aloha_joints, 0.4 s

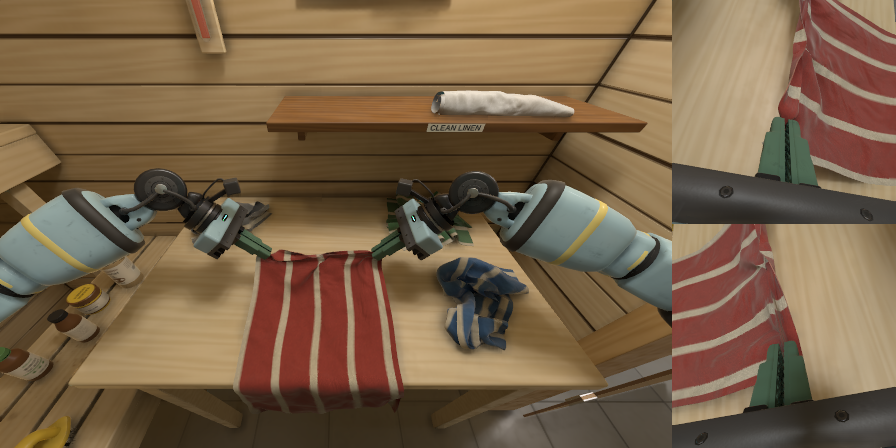R joints 105 43 -75 98 -73 63 -42, 534 -93 894, -1 68 -74, 100 0 -1, 3. L joints 96 48 -62 97 -73 72 -49, 536 155 895, -2 -68 -74, -100 1 2, 2. Torso joints 356. Base. Head 0 42. Camera 215 0 1263, 74 0 -67, 0 -100 0
[1.682, 0.842, -1.089, 1.689, -1.273, 1.254, -0.856, 0.02, 1.830, 0.756, -1.306, 1.713, -1.273, 1.095, -0.739, 0.03, 0.356, 0.000, 0.000, 0.000, -0.002, 0.732]

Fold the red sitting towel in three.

[1.667, 0.744, -1.106, 1.493, -1.306, 1.255, -0.988, 0.01, 1.789, 0.668, -1.307, 1.514, -1.276, 1.100, -0.881, 0.00, 0.356, 0.000, 0.000, 0.000, -0.004, 0.732]
